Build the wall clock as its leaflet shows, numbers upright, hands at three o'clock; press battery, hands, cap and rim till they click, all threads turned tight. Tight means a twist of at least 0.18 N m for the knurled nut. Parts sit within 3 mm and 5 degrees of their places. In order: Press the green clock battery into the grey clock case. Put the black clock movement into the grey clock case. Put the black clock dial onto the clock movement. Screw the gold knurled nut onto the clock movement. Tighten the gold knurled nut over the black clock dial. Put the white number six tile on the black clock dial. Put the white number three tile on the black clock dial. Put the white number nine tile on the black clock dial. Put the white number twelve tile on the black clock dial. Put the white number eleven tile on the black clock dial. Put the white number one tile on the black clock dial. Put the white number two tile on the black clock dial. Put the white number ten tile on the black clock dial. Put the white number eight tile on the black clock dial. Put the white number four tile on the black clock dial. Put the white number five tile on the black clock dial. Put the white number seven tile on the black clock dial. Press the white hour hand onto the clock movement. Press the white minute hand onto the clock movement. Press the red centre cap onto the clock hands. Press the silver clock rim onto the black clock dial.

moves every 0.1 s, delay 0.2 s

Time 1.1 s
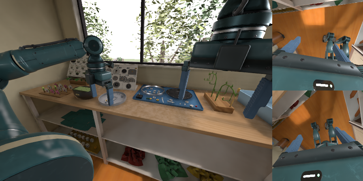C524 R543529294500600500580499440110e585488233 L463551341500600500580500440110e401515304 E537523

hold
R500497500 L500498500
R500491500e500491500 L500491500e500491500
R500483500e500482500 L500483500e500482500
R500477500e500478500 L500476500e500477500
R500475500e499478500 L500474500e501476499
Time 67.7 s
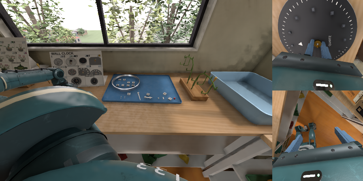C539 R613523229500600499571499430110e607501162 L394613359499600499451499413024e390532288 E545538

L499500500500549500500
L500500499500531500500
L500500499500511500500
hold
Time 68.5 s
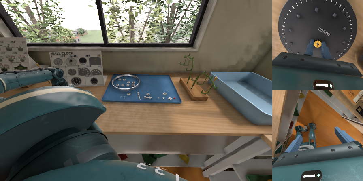C539 R613523229500600499571499430110e607501162 L394613359499600499402499481024e389534288 E545538

hold
L501500500500488500500
L501500500500466500500
L500500500500450500500e500500500
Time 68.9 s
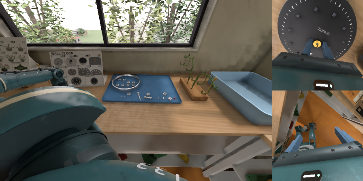C539 R613523229500600499571499430110e607501162 L393613359499600499402499479034e389534287 E545538

L500500501500446500500
L500500501500444500500
L500500500500445500500
L500500500500445500500e500499500
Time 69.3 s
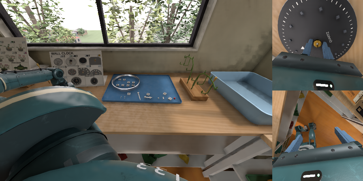C539 R613523229500600499571499430110e607501162 L393613359499600499441499419034e389533288 E545538

L500500500500444500500
L500500500500444500500
L500500500500445500500
L501500500500445500500e500499499
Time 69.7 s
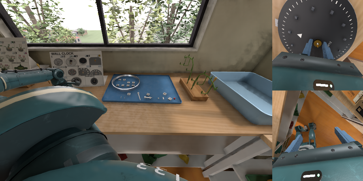C539 R613523229500600499571499430110e607501162 L393614359499600499520499402034e390532288 E545538

L500500500501445500500
L500500500500444500500
L500500500500445500500
L500500501500445500500
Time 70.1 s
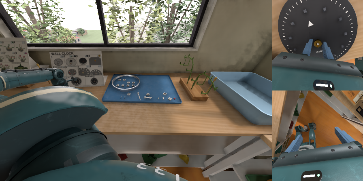C539 R613523229500600499571499430110e607501162 L393614359499600499586501448034e390531289 E545538

L500500500501444499500
L500500500501444499500e500499499
L500500500500445500500
L500500500500445500500
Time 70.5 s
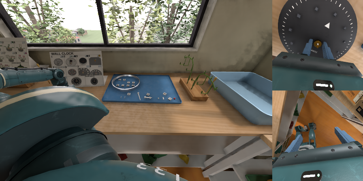C539 R613523229500600499571499430110e607501162 L393614359499600500596501528034e390528290 E545538

L500500500500446500500
L500500500500445499500
L500500501500444500500e501498502
L500500500500444500500
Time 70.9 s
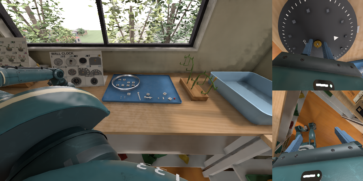C539 R613523229500600499571499430110e607501162 L393613359499600499545501589034e391527291 E545538

L500500500500445500500
L500499500500445500500
L501500500501444500500
L501500500501450500500
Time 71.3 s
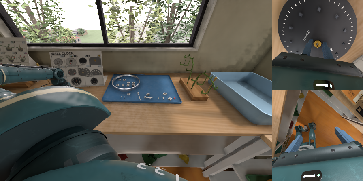C539 R613523229500600499571499430110e607501162 L393613359499600499464501593034e392525292 E545538

L500500500500459500500e501497501
L499500500500472500478
L500500500500487500500
L500500500
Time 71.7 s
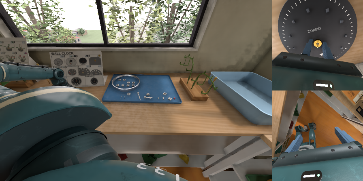C539 R613523229500600499571499430110e607501162 L393613359499600499413500549034e393522293 E545538

hold
hold
hold
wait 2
L500500500500522500500
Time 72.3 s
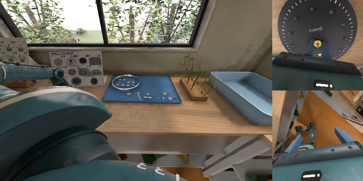C539 R613523229500600499571499430110e607501162 L393613359499600499410499544023e393522293 E545538

L500500500500545500500
L500500500500553500500
L499500500500553500500
L499500500500553500500
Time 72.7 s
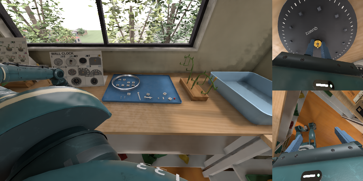C539 R613523229500600499571499430110e607501162 L393613359499600499437500577023e392523292 E545538

L499500500500554500500e497509496
L499500500500553501500
L499500500500554501500
L499500500500554500500
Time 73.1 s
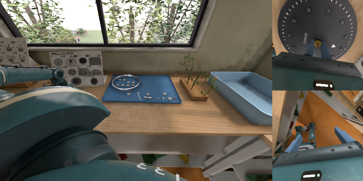C539 R613523229500600499571499430110e607501162 L393613359500600500512500599023e391526291 E545538

L499500500500553500500
L499500500500554501500
L499500500500553501500
L499500500500554501500e498508497
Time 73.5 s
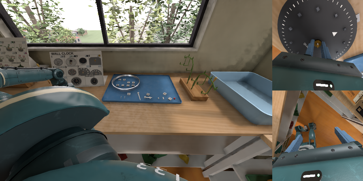C539 R613523229500600499571499430110e607501162 L393613359500600500579500561023e391528290 E545538

L499500500500554501500
L500500500500554501500
L500500500500554501500
L500500500500554500500
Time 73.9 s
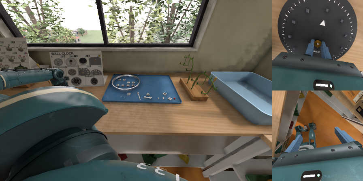C539 R613523229500600499571499430110e607501162 L393614359500600499599500485023e390530289 E545538

L500500500500554500500
L500500500501554501500
L500500500500554501500e499505498
L500500500500554500500
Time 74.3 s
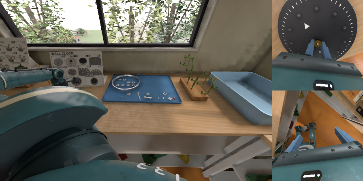C539 R613523229500600499571499430110e607501162 L393614359500600499557499418023e390531289 E545538

L500500500500554500500
L500500500500554500500
L500500500500554500500
L499500500501553500500e499505498
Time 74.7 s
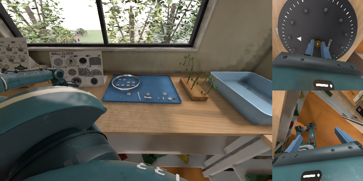C539 R613523229500600499571499430110e607501162 L393614359499600499480499402023e390533288 E545538

L499500500501554500500
L499500500500554500500
L500500500500551500500
L500500500500532500500
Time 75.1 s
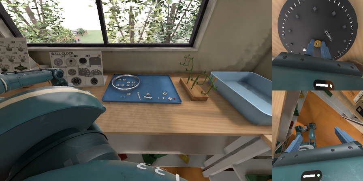C539 R613523229500600499571499430110e607501162 L393614359500600499416499446023e389534288 E545538

hold
hold
hold
L499500499500500500511
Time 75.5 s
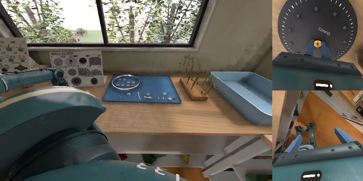C539 R613523229500600499571499430110e607501162 L393614359500600499402499482023e389534288 E545538

hold
hold
hold
L501500501500488500500
L501500501500466500500e500500499
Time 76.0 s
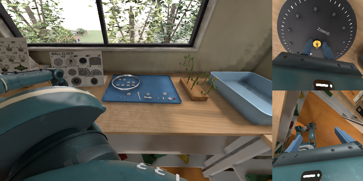C539 R613523229500600499571499430110e607501162 L393614359500600499402499482034e389534288 E545538

L500500500501450500500
L500500500500445500500
L500500500500445500500e500500500
L500500500500445500500
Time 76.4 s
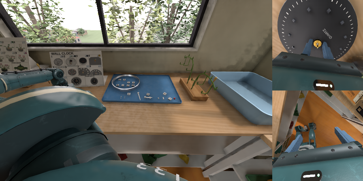C539 R613523229500600499571499430110e607501162 L393614359499600500419499442034e389534288 E545538

L500500500500444500500
L500500500500445500500
L500500500500444500500
L500500500500445500500e500500499
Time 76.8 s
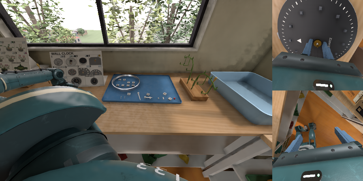C539 R613523229500600499571499430110e607501162 L393614359499600499488499401034e389533288 E545538

L501500500500445500500
L501500500500444499500
L500500500501444500500
L500500501501444500500
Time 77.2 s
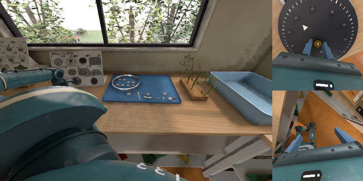C539 R613523229500600499571499430110e607501162 L393613359499600499565500424034e390532288 E545538

L500500500500445500500
L500500500500444499500e501497503
L500500500500444499500
L500500500500445500500e500499500
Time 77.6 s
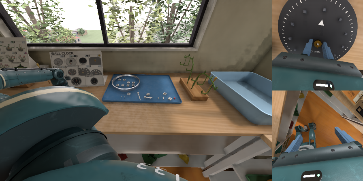C539 R613523229500600499571499430110e607501162 L393613359499600500600501497034e390529290 E545538

L500500500500446500500
L500500500500445500500
L500500500500445500500
L500500500501444500500
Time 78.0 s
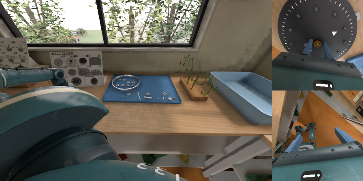C539 R613523229500600499571499430110e607501162 L393614359499600499569501572034e390528290 E545538

L500500500501444500500
L500500500500444499500e501497500
L500500500500445499500
L500500500500444500500
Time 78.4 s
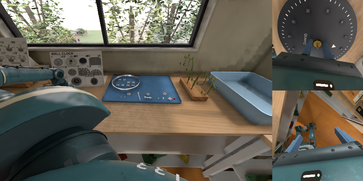C539 R613523229500600499571499430110e607501162 L393614359499600500493500600034e391525291 E545538

L500500500500449500500
L500500500500458500500
L500500501500473500478
L501500500500488500500
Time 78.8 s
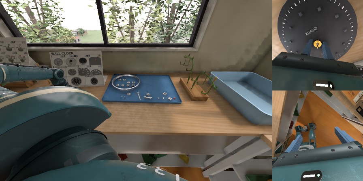C539 R613523229500600499571499430110e607501162 L393614359499600499423500564034e392523293 E545538

hold
hold
L499500500500500500500
hold
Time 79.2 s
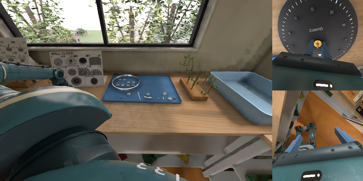C539 R613523229500600499571499430110e607501162 L393614359499600499410500543024e393522293 E545538

hold
hold
L500500500500522500500
L500500500500545501500e497507495
L500500500500553501500
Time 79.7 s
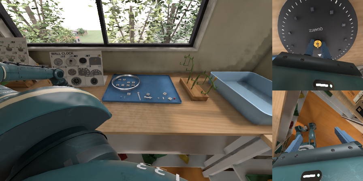C539 R613523229500600499571499430110e607501162 L393614359500600499410500543024e393522293 E545538

L499500500500554500500
L499500500500553500500
L499500500500554500500
L499500500500554501500
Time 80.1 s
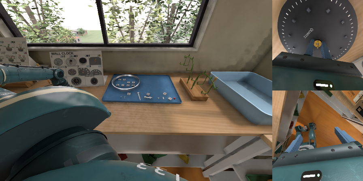C539 R613523229500600499571499430110e607501162 L393614359499600499461501592024e392524292 E545538

L499500500500553501500e498507498
L500500500500555500500
L500500500500554500500
L500500500500553500500
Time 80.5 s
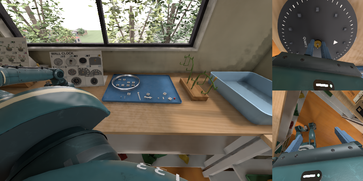C539 R613523229500600499571499430110e607501162 L393614359499600499540501592023e391527291 E545538

L500500500500554500500
L499500500500554501500
L499500500500553501500e499505499
L500500500500554501500
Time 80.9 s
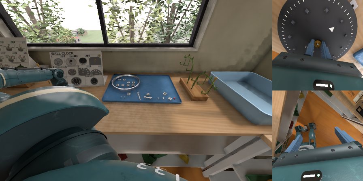C539 R613523229500600499571499430110e607501162 L393614359500600500594500534023e390528290 E545538

L500500500500554501500
L500500500500554501500
L499500500499554501500e499506499
L499500500499554501500
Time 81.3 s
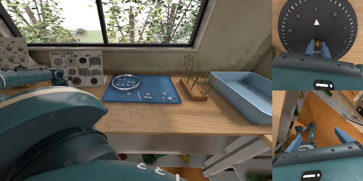C539 R613523229500600499571499430110e607501162 L393614359499600500590501456023e390530289 E545538

L499500500500554500500
L499500500500554500500
L499500500500555501500
L499500500500553501500
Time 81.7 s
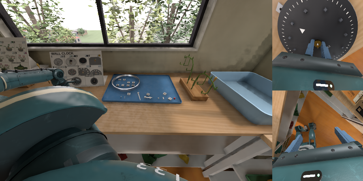C539 R613523229500600499571499430110e607501162 L393614359500600499531499405023e390532289 E545538

L499500500501554501500e499504498
L499500500501554501500
L499500500500553501500
L499500500500553500500
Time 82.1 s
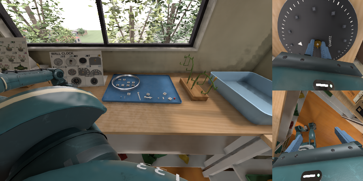C539 R613523229500600499571499430110e607501162 L393614359500600499452499412023e389533288 E545538

L499500500500551500500e499506497
L499500500500531501500
L499500500500511501500
L499500500500502500500
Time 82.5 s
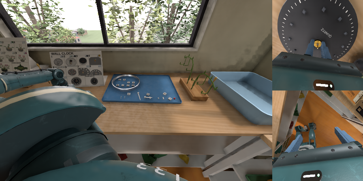C539 R613523229500600499571499430110e607501162 L393614359500600499404500471023e389535288 E545538

hold
hold
L499500500500499501511
hold
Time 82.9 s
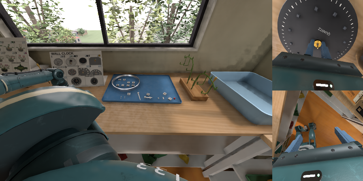C539 R613523229500600499571499430110e607501162 L393614359500600499402500482023e389535288 E545538

hold
hold
L501500500500496500500
L501500500500477500500
